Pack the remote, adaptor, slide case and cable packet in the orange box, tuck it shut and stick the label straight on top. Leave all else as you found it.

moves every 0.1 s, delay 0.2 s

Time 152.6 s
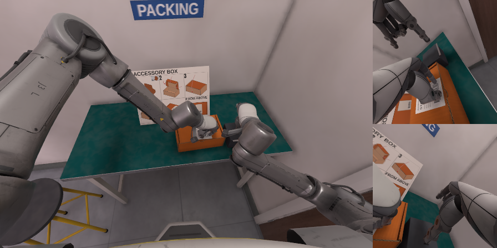C550 R556620359508589546515453587072t509490633i517610635m506547580r489543571e616623271 L524645353493598516406499467009t516466634i516426635m506454580r489456571e438536333 E497550

L497505501499494501500t501497500
L496505506500495502500i500507500
L495504513500495502500t500497500i500507499
L494504518499495501500i500506500
L494503520500495501500t500497500i500504500
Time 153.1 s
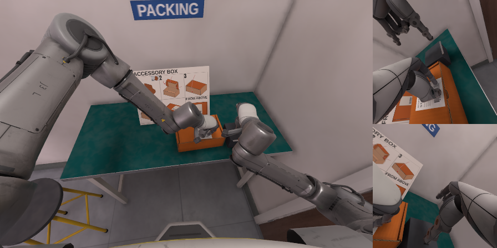C550 R556620359509589546515453587072t509490633i517610635m506547580r489543571e616623272 L524645356492598516409499458001t517461634i517434635m506453580r489456571e439535333 E497550

L494503520500495501500t500497500i500502501
L495503521500495501500i500501501e508499500
L496502521500495500500t500498500i500501501
L495502522501495500500t501497500i500502501
L494502522501495500500i500502501
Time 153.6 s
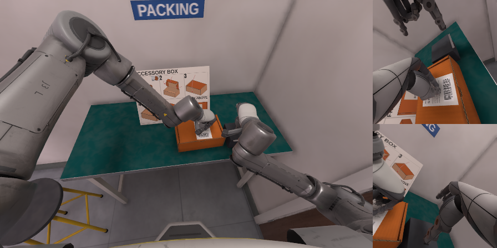C550 R556620359509588546515453587072t509490633i517610635m506547580r489543571e616623271 L522645365490598514413498451000t517458634i518443635m506453580r489456571e442535333 E497550

L494502521501495500500t501489497i501508497m500500499r500500499
L495501519500495500500t503475490i504522490m501500497r500500497
L495499517500495501500t505464482i507532481m501500496
L497494512t505465482r500500497
L498489506501499500500t505465482m500500497r500500497
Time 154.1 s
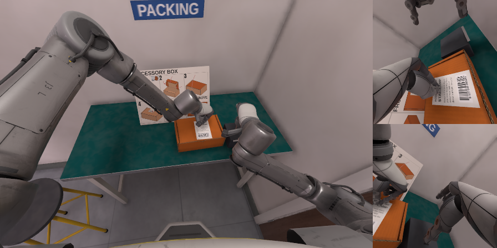C550 R556620359509589546515453587072t509490633i517610635m506547580r489543571e617623271 L521644374489599513417498445000t517456634i518446635m507453578r489456569e443535333 E497550

L498489501t504466482m500500497r500500497
Lt504466482m500500497r500500497
L499498499t504466482m500500497r500499497
Lt504466482m500500497r500499497
Lt504466482m500500497r500499497
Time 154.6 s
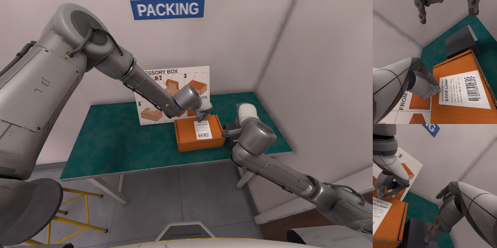C550 R556620358509589546515453587072t509490633i517610635m506547580r489543571e617623271 L520641377489598514417499444000t518455634i518446635m507453573r489456564e444532332 E497550

Lt507469484i507529483m500500497
Lt505477489i505522489m500500497r500499497
L498498499t503486493i503513494m500500497
Lt501495497i501504498m500499497r500499497
L498499499t500499499i500499500r500498499
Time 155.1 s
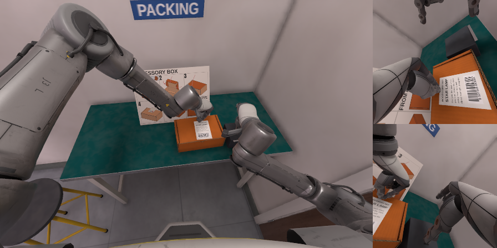C550 R556620358509589546515454587072t509490633i517610635m506547580r489543571e617623271 L520641377489598514417498444000t518455634i518445635m507453568r489454559e444532332 E497550

Lt500499499m500499502r500500502
Lm500500504r500501505
L498495497t500501500i500498501m500500504
L495486494t496519504i498480504m500501505r500501505
L489479489501499499500t493540503i498455501m500500507r500501506
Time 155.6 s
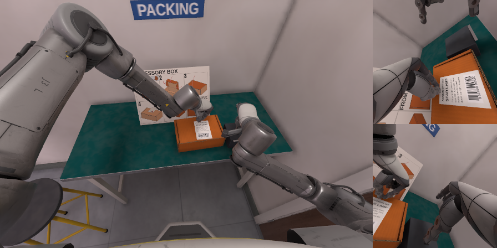C550 R556620358509589546515454587072t509490633i517610635m506547580r489543571e617623271 L520641376489598514417498444000t517457633i518442636m507452570r489455562e443531332 E497550

L480477482502497496500t492548499i499449496m500500507r500501506e468490497
L472479476504496493500t494537495m499500506r500501505e450500496
L465482472506495490500r500501503e437510493
L462484470507494489500t499507498
L461485469507493488500m500500501r500500501
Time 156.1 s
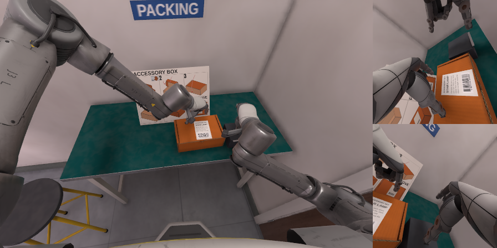C550 R556620358508589546515454587072t509490633i517610635m506547580r489543571e616623271 L511631369495598518420507440071t509508634i517388634m507453579r489456570e430527330 E497550

L461486469506493488500i500501500
L461486469506493489500t500499500e441522476
L465487471506494490500e449519475
L471489476505495491500e460515477
L479493483503496494500i500501501e472513482
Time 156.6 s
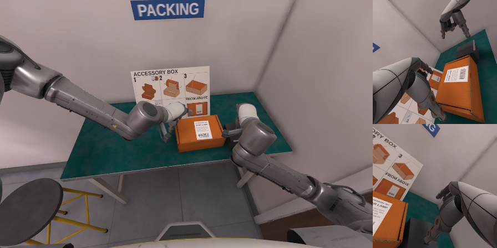C550 R556620358508589546515454587072t509490633i517610635m506547580r489543571e617623271 L492622353512594532433532433074t509511633i517387633m506453580r489456571e392538319 E497550

L490496491502498497500t500499501e487507491
hold
hold
L500500499
hold
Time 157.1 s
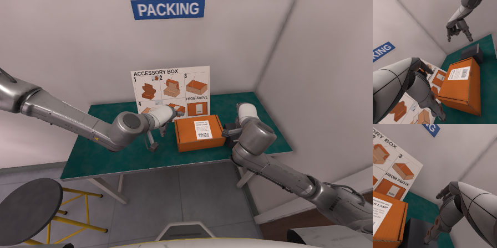C550 R556620358509589546515454587072t509490633i517610635m506547580r489543571e617622271 L487620349517592536437538432073t509510633i517388634m506453580r489456571e385541314 E497550

hold
hold
hold
hold
hold
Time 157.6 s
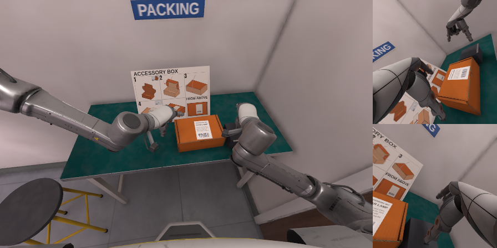C550 R556620358509589546515453587072t509490633i517610635m506547580r489543571e617622271 L486620349517592536437538432073t509510633i517388634m506453580r489456571e385541314 E497550

hold
hold
hold
hold
hold
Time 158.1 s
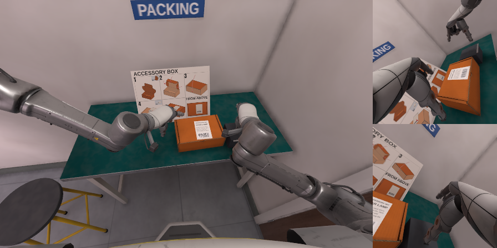C550 R556620358509589546515454587072t509490633i517610635m506547580r489543571e617622271 L486620349517592536437538432073t509510633i517388634m506453580r489456571e385541314 E497550

done
